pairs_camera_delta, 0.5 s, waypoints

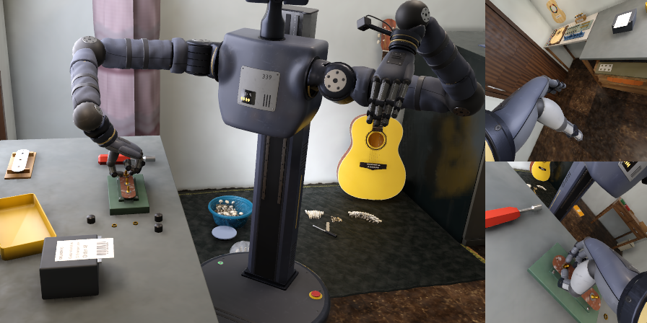R -320 44 1610, -7 91 40, 86 -15 48, 7, tips 18 31 107, 18 62 108, 6 43 69, -10 42 59, -22 40 54. L 301 -109 1280, -6 91 40, 45 -33 83, 96, tips 15 12 123, 21 -106 124, 4 -106 125, -13 -107 122, -28 -104 102. Camera 740, 6 -91 -40

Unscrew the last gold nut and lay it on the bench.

R: position x=-1 y=-1 z=-1 rotation rx=-4.0 ry=+57.0 rz=+24.7 grip=-1 thumb thumb_x=+0 thumb_y=+0 thumb_z=+0 index index_x=-1 index_y=+0 index_z=+0 middle middle_x=+0 middle_y=+0 middle_z=+5 ring ring_x=+0 ring_y=-1 ring_z=+4 little little_x=+0 little_y=-1 little_z=+4 | L: position x=+0 y=+0 z=+0 rotation rx=+0.0 ry=-0.1 rz=-0.1
